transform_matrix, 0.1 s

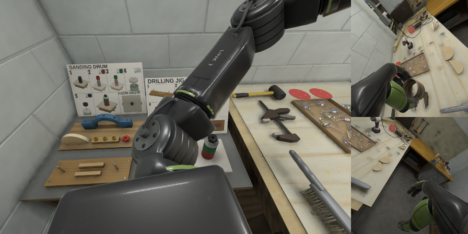R 371 -136 414, -1 0 -100, 98 -19 -1, 70, tips 15 4 125, 24 90 125, 6 89 125, -10 40 66, -21 39 60. L 584 243 418, 0 1 -100, -98 -18 -1, 45, tips 16 -18 124, 21 -78 125, 4 -79 125, -12 -73 122, -28 -75 109. Base. Head 80 45. Camera 37 80 535, 12 70 -71, 98 -17 0
right matrix: 0.189 0.982 -0.007 0.371 0.982 -0.189 -0.003 -0.136 -0.004 -0.006 -1.000 0.414; gripper: 0.070; thumb: 0.015 0.004 0.125; index: 0.024 0.090 0.125; middle: 0.006 0.089 0.125; ring: -0.010 0.040 0.066; little: -0.021 0.039 0.060
left matrix: 0.180 -0.984 0.003 0.584 -0.984 -0.180 0.013 0.243 -0.012 -0.005 -1.000 0.418; gripper: 0.045; thumb: 0.016 -0.018 0.124; index: 0.021 -0.078 0.125; middle: 0.004 -0.079 0.125; ring: -0.012 -0.073 0.122; little: -0.028 -0.075 0.109
base: 0.000 0.000 0.000
head: 1.397 0.785

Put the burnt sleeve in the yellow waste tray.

right matrix: 0.189 0.982 -0.007 0.371 0.982 -0.189 -0.003 -0.137 -0.004 -0.006 -1.000 0.414; thumb: 0.014 0.005 0.124; index: 0.024 0.090 0.126; middle: 0.006 0.090 0.125
left matrix: 0.234 -0.972 0.000 0.576 -0.972 -0.234 0.005 0.274 -0.005 -0.001 -1.000 0.412; gripper: 0.030; thumb: 0.017 -0.031 0.122; index: 0.021 -0.069 0.124; middle: 0.004 -0.076 0.125; ring: -0.013 -0.073 0.122
base: 0.000 0.000 -0.001
